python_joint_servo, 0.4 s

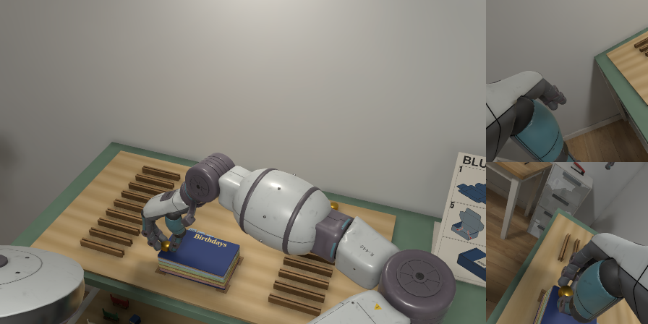R joints 139 53 -93 121 107 -56 -11, 614 -59 92, 0 0 -100, 23 97 0, 13, tips 21 42 153, 34 76 154, 9 75 154. L joints 87 73 -9 113 77 -101 25, 631 493 243, 0 0 -100, -100 0 0, 119, tips 21 13 152, 30 -130 154, 6 -130 154. Torso joints 278. Base. Camera -190 -407 985, 78 16 -61, 21 -98 1
right.servo_j([2.423, 0.921, -1.624, 2.106, 1.861, -0.976, -0.190])
right.gripper.move(0.013)
right.move_thumb(0.021, 0.042, 0.153)
right.move_index(0.034, 0.076, 0.154)
right.move_middle(0.009, 0.075, 0.154)
left.servo_j([1.511, 1.275, -0.158, 1.974, 1.336, -1.757, 0.438])
left.gripper.move(0.119)
left.move_thumb(0.021, 0.013, 0.152)
left.move_index(0.030, -0.130, 0.154)
left.move_middle(0.006, -0.130, 0.154)
torso.move(0.278)
base.move(0.000, 0.000, 0.000)

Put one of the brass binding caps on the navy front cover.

right.servo_j([2.419, 0.914, -1.625, 2.100, 1.858, -0.974, -0.190])
right.gripper.move(0.000)
right.move_thumb(0.023, 0.065, 0.145)
right.move_index(0.032, 0.064, 0.151)
right.move_middle(0.008, 0.065, 0.149)
left.servo_j([1.512, 1.274, -0.160, 1.972, 1.335, -1.757, 0.438])
